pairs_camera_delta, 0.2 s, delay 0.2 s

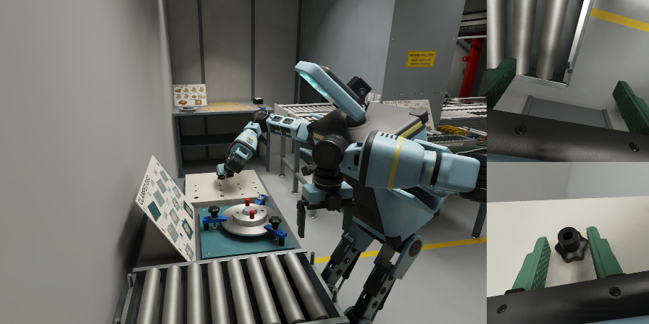R -109 52 1562, -36 21 91, 91 -15 39, 42. L 204 171 766, 2 94 34, 98 -8 16, 110. Base. Camera 622, -1 -94 -34

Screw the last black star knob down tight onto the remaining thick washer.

R: position x=-5 y=+6 z=+13 rotation rx=+0.0 ry=-0.1 rz=+0.1 | L: position x=+0 y=-1 z=+0 rotation rx=+0.0 ry=+0.0 rz=+0.0 | base forward=+0 left=+0 turn_left=+0.0
